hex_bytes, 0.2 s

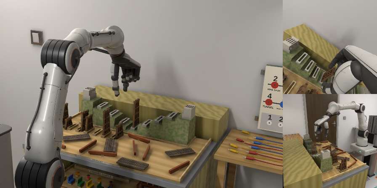R -73 516 1681, 0 100 1, 44 -1 90, 34, tips 21 28 176, 22 105 179, 9 62 105, -14 57 94, -30 55 85. Base. Camera 1597, 1 30 95, 100 -3 0

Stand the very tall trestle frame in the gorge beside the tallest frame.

93C6568CA800800800BF2800800800800800800800800800800800800800800800800800800
